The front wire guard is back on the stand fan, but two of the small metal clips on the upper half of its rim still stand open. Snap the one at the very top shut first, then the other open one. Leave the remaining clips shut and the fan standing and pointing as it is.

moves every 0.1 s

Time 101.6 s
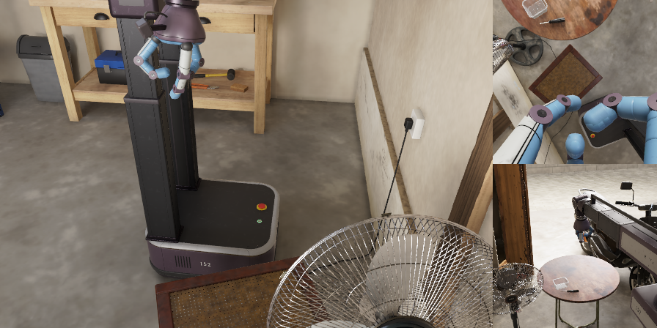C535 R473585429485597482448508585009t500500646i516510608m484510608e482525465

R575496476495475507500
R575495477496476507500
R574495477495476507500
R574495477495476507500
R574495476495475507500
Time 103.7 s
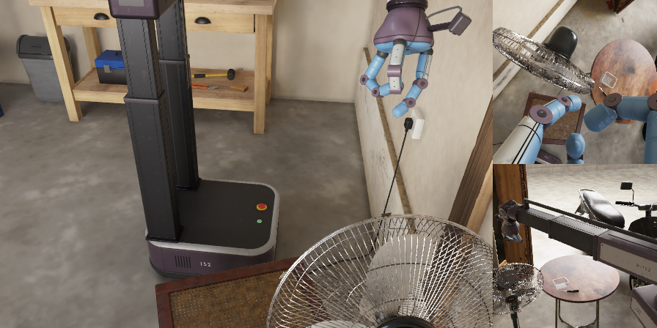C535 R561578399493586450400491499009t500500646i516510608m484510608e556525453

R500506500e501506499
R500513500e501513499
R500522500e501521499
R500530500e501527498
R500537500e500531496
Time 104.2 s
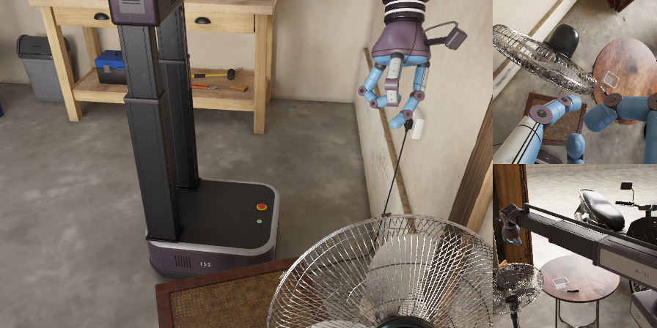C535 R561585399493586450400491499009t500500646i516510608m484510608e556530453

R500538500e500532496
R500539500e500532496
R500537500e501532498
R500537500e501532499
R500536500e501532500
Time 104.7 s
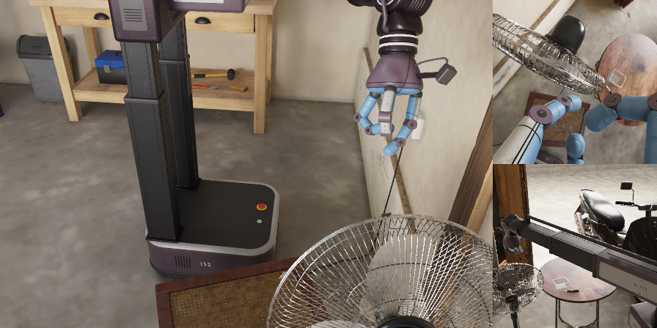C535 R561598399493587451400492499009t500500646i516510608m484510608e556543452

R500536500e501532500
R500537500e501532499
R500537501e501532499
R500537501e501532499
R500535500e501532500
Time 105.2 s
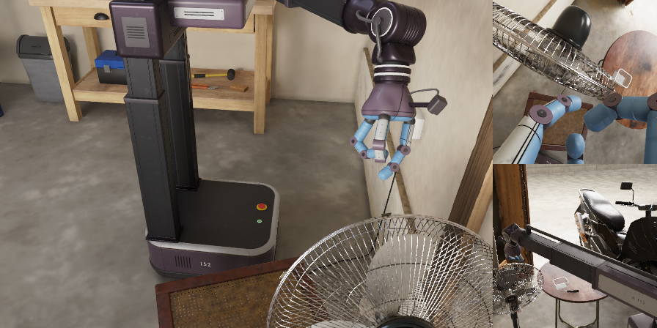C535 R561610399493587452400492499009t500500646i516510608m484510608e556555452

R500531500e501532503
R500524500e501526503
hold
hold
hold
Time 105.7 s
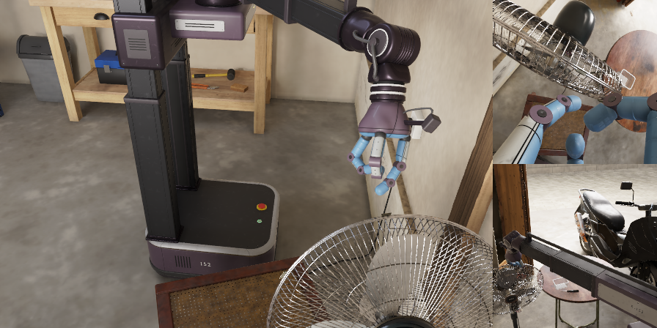C535 R561617399493586450400491499009t500500646i516510608m484510608e556564453

hold
R501505494505500500500
R502509488510500499500
R503513480514500498500
R503513478516500498500
R502509481
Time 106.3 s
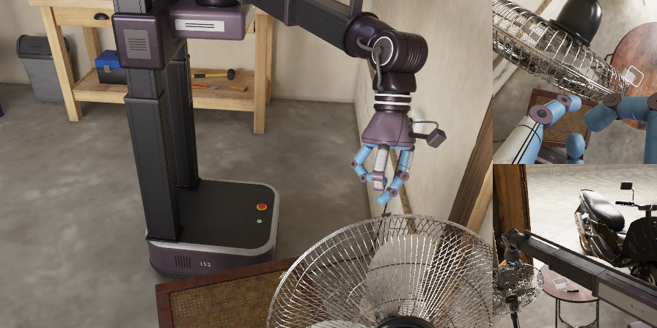C535 R562621395494591460400493498009t500500646i516510608m484510608e556564442

R501505486506500499500
R501501491501500500500
R500498493497500500500
R500496494495500500500
R500495495494500501500
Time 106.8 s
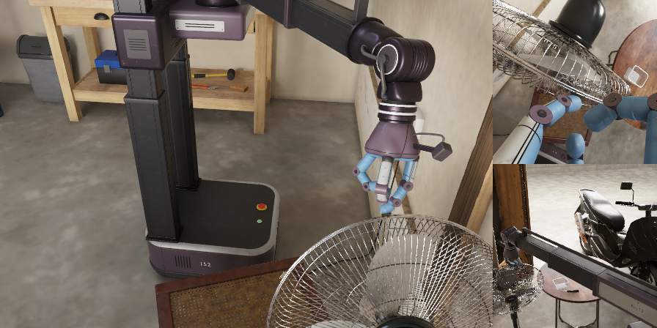C535 R562622391495593464400494498009t500500646i516510608m484510608e556564437

R500494496494500501500
R500494495494500501500t500500501
R500496496
R500499497499500500500
R500501497
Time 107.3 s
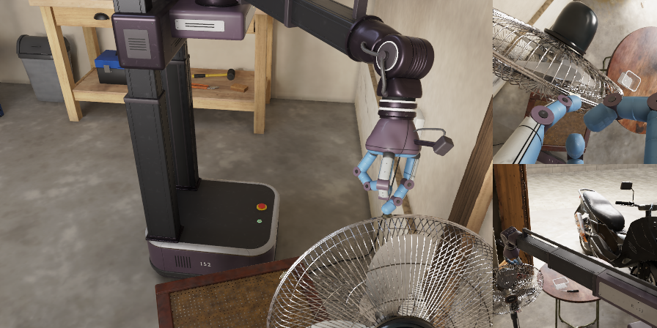C535 R562620389494590457400492498009t500500647i516510608m484510608e557564439

R500502496502500500500
R500502495
R500501495t500499500
R500501496
Rt500498501
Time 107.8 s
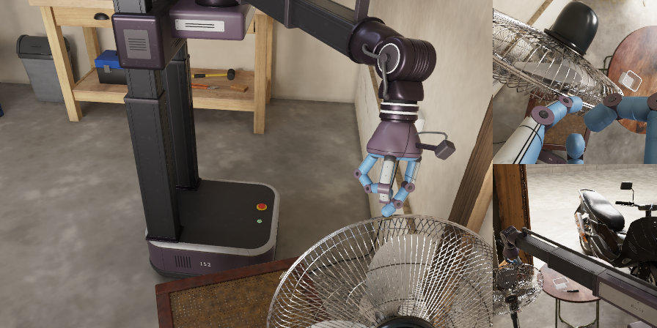C535 R562620388494591459400492498010t500502646i516510608m484510608e557564436

hold
Rt500498501
Rt500497501
hold
R499500500
R493499502498497498500
R484497505496493496500
R471498505497488493500
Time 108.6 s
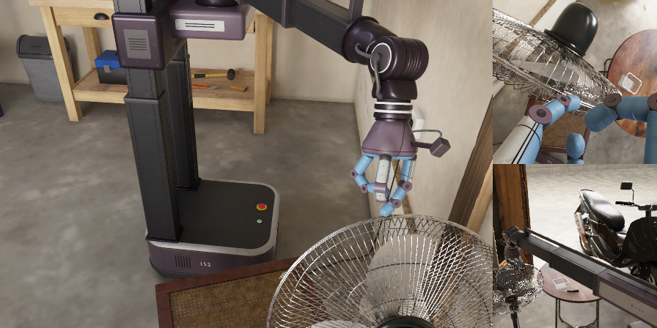C535 R560620388497590457400495495010t500499647i516510608m484510608e554564437

R460499504499483490500t500500501
R453500500502480488500t500501500
R451500498504479487500
R451499496506478486500t500501499
R451498496507478486500
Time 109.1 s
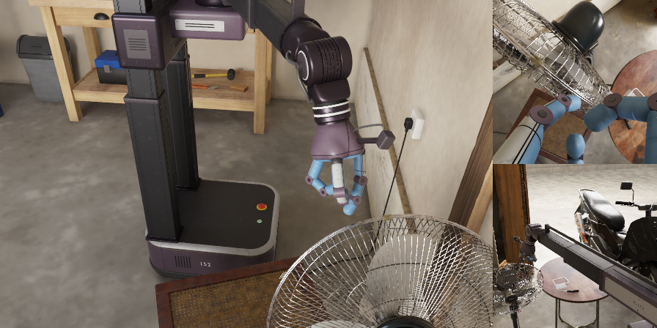C535 R543620389522590463405511469009t500500647i516510608m484510608e527564437

R451496495507478486500
R451495494507478486500
R451493494507478486500
R452491494506478486500
R451489495506478486500
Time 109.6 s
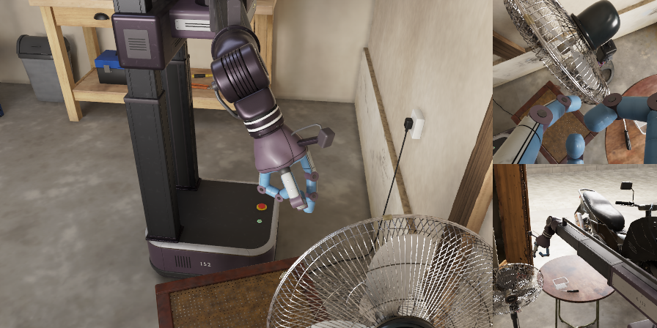C535 R526617387546587481421530446009t500500647i516510608m484510608e498564425

R452488495506479487500
R458488496505481488500
R466490497504485491500
R479493499503490494500
hold
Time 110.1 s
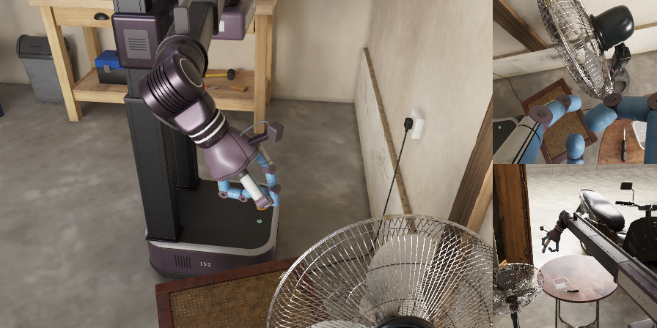C535 R513614386559580496438542434009t500500647i516510608m484510608e477564414

R496498500
hold
hold
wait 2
R500503500e500504501
R500509500e500510501
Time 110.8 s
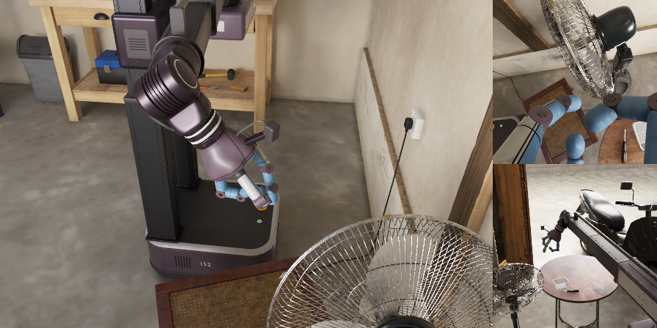C535 R512613386560580498440544433009t500500647i516510608m484510608e476564413

R500518500e500518501
R500527500e501525501
R500534500e503529500
R500538500e503531500
R500538500e503532500
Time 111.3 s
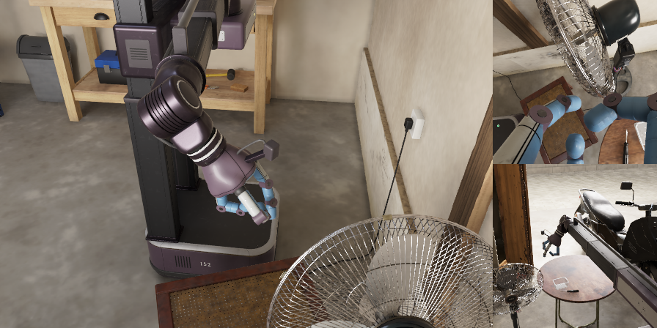C535 R512623386559580498440543433009t500500647i516510608m484510608e476573413

R500536500e501532501
R500536500e501532501
R500536500e501532501
R500536500e501532501
R501536500e501532501
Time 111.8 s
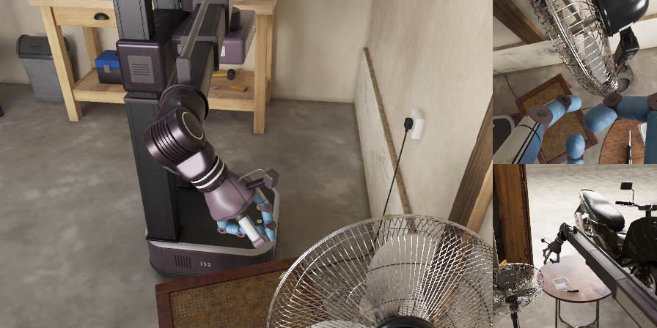C535 R511635386559581498439542433009t500500647i516510608m484510608e476586413

R501535500e500532501
R500535500e500532501
R500532500e498532501
R500526500e496529501
R500517500e497520501
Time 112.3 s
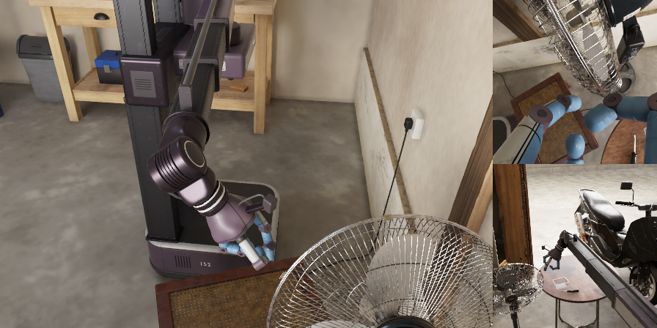C535 R512647386560580498440543433009t500500647i516510608m484510608e476598412

hold
hold
hold
hold
R505502499500500501500
R510503497500500503500
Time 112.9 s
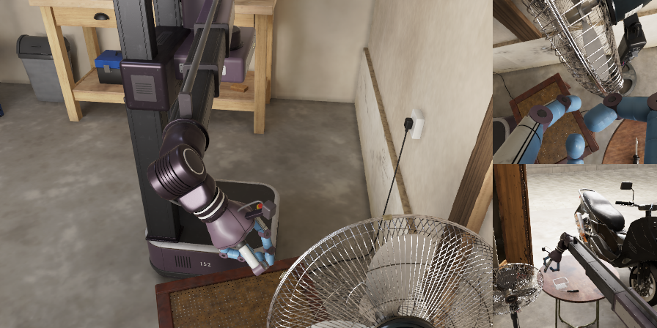C535 R512650386560580498440544433009t500500647i516510608m484510608e476600412

R515505494500500504500
R516505491500500504500
R512503490
R507501491
R502500492500500499500
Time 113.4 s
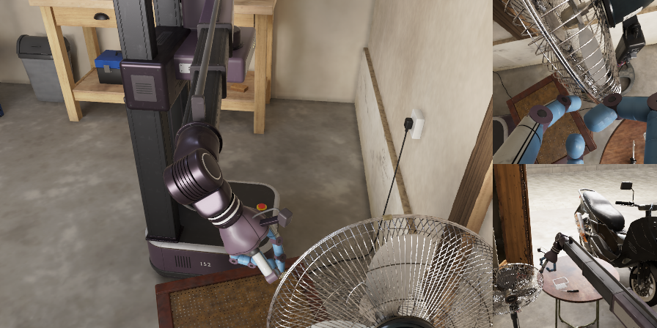C535 R517651383557582498438541433009t500500647i516510608m484510608e482600409

R500498493
R498497493500500498500
R497497494500500497500
R496496495
R496497495499500497500
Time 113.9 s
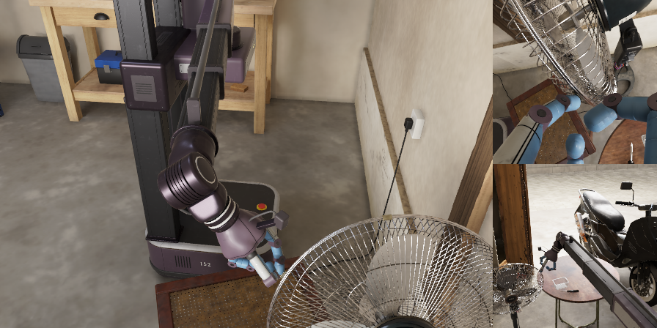C535 R516650381559581498440543433010t500498647i516510608m484510608e480601407

R498497496t500502500
R500499496t500503499
R502500496500500500500
R503501496t500503498
R503501495t500503498
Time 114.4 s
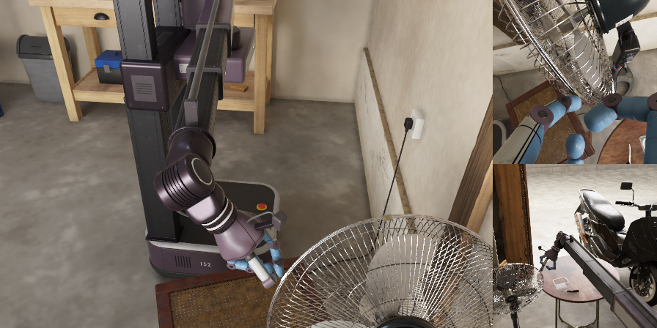C535 R516650379560580498440543433009t500500646i516510608m484510608e479601406

R503500496
Rt500499500
Rt500499501
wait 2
R501500499t500499501
R502500499
Rt500498501
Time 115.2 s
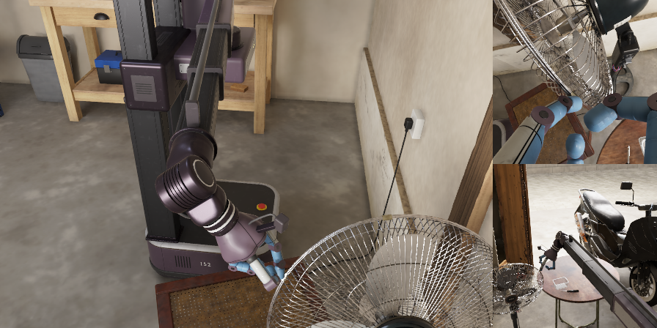C535 R516650378560580498440543433010t500501646i516510608m484510608e480601405

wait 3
Rt500498501
Rt500497501
R495498502500500499500
R485494506500500495500
R471488513500500491500
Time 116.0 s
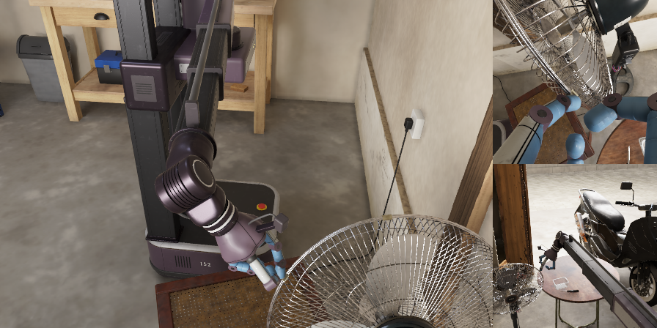C535 R516649379561579498441544433010t500499647i516510608m484510608e479601405

R456482522499500487500t500501500
R449480528499500486500
R451481530499500487500
R462485525500500490500
hold
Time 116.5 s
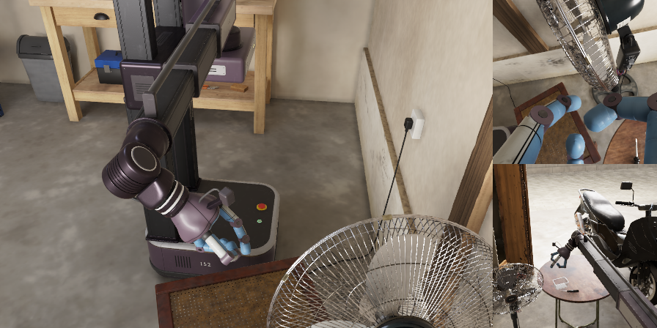C535 R499643388573569497448552432009t500500647i516510608m484510608e458601415

R490496508
hold
hold
hold
hold
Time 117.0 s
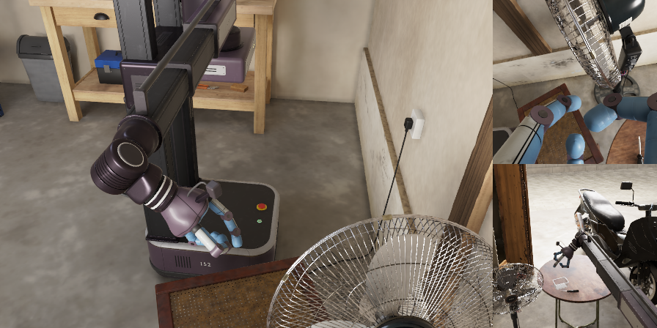C535 R497642390574567497450554432009t500500647i516510608m484510608e454601416

hold
hold
hold
hold
hold
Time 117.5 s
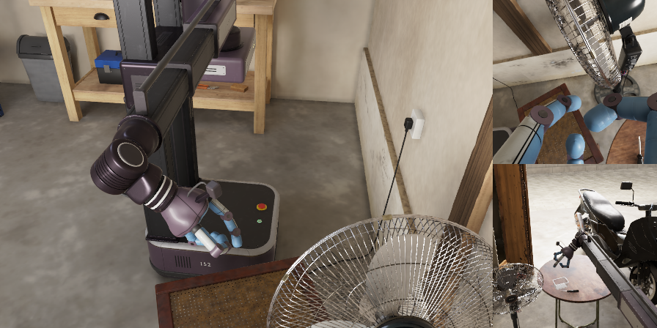C535 R497642390574567497450554432009t500500647i516510608m484510608e454601416

done
